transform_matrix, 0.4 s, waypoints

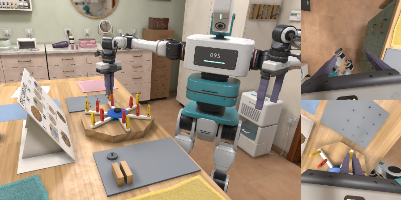R 319 -496 993, 0 0 -100, -94 35 0, 11. L 364 248 1107, 0 0 -100, 89 -45 0, 115. Base. Camera 1314 146 1442, -86 -35 -38, -39 92 5
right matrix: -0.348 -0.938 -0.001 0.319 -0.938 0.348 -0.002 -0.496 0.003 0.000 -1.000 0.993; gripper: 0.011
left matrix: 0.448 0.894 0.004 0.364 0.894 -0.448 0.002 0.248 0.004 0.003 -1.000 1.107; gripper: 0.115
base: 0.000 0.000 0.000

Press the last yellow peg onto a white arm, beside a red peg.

right matrix: -0.508 -0.861 -0.001 0.318 -0.861 0.508 0.001 -0.496 -0.001 0.002 -1.000 0.982; gripper: 0.000
